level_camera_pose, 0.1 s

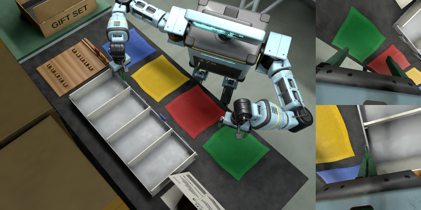R -206 1380 997, -1 100 1, -75 0 -66, 4. L 340 1272 588, 0 100 0, -93 0 36, 110. Base. Camera 1479, 0 87 50, 100 0 0
R448845499499600501425500434004 L585818397500600500407500536110 B500500500

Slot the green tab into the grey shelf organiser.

R448846499499600501425500434000
